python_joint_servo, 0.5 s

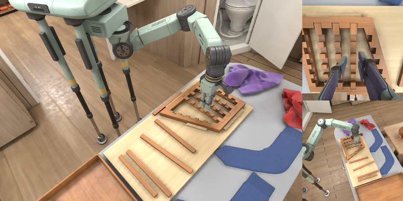R joints -29 109 87 91 70 92 -40, 732 -171 83, 0 -1 -100, -39 -92 1, 28. Torso joints 579. Camera 783 -760 735, -33 59 -74, 91 41 -9
arm.servo_j([-0.511, 1.909, 1.513, 1.590, 1.225, 1.614, -0.694])
arm.gripper.move(0.028)
torso.move(0.579)

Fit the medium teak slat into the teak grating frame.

arm.servo_j([-0.213, 1.930, 1.559, 1.502, 1.209, 1.600, -0.897])
